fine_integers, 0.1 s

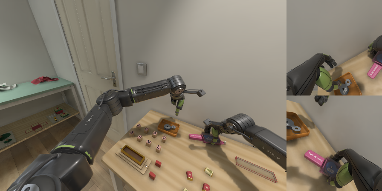R 645 -18 24, 0 0 -100, 91 42 0, 53, tips 15 12 124, 24 81 125, 7 81 125, -10 43 55, -22 42 50. L 627 173 139, 0 -1 -100, -99 -12 0, 50, tips 15 -14 124, 24 -80 126, 6 -79 125, -10 -40 66, -21 -39 59. Base. Camera 99 54 496, 73 51 -46, 58 -82 0
64481,-1753,2392,-16933,-26412,41,5345,1476,1250,12426,2416,8076,12544,668,8114,12497,-1007,4318,5541,-2193,4198,5041,62669,17312,13949,23493,-20761,110,5016,1477,-1437,12437,2360,-7966,12550,584,-7942,12535,-993,-4017,6606,-2128,-3873,5926,0,0,0

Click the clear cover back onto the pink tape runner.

64452,-1743,3786,-16929,-26415,35,7407,1527,1,12327,2416,9277,12544,667,9316,12497,-1007,4168,5942,-2143,4048,5341,62661,17314,13950,23491,-20759,117,4975,1476,-1424,12436,2363,-7947,12549,579,-8009,12548,-998,-4024,6608,-2101,-3862,5920,13,7,3
